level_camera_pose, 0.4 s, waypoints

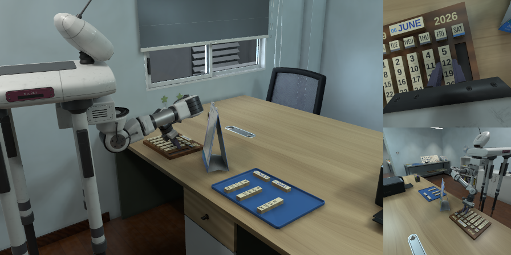R -102 771 1852, 38 88 27, 58 0 -81, 25. Base. Camera 1558, -1 34 94, 100 3 0
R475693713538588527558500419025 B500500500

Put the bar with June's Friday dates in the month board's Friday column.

R475693713538588527558500419040
